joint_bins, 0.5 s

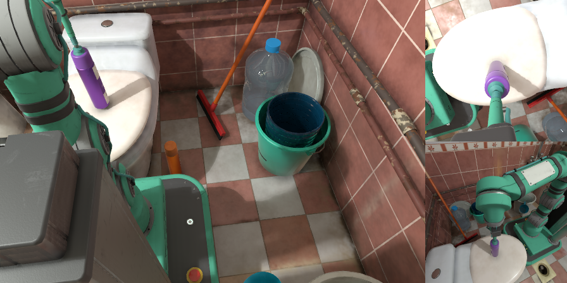R joints -11 -4 6 94 -31 101 -101, 470 78 661, 0 0 -100, 99 -16 0, 0. Torso joints 23. Camera -298 -218 1220, 58 -6 -81, -12 -99 -1

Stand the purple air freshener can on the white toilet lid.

127 126 132 133 132 118 133 0 128
